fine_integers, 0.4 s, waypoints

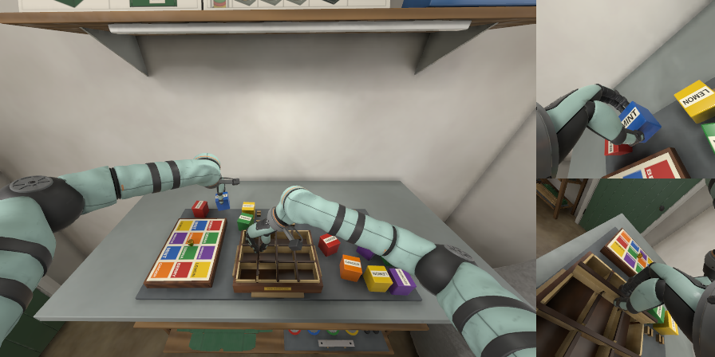R 473 56 79, 1 2 -100, 8 100 3, 2, tips 13 30 105, 20 43 106, 5 46 105. L 666 213 107, 0 0 -100, -97 -24 0, 42, tips 13 -10 105, 20 -65 105, 6 -65 106. Base. Camera 159 6 538, 83 5 -56, 6 -100 -1
47274,5588,7876,1278,31334,393,155,1322,3046,10471,2040,4340,10588,543,4582,10544,66627,21253,10719,24729,-19330,45,4215,1278,-1011,10469,1967,-6510,10496,567,-6464,10566,0,0,0

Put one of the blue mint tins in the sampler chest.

47294,5571,7866,1279,31337,389,0,1437,3691,10283,1993,4286,10499,517,4371,10402,66664,21192,12141,24724,-19332,11,2755,1310,-1652,10407,1933,-6273,10461,559,-6166,10472,-14,-2,-1
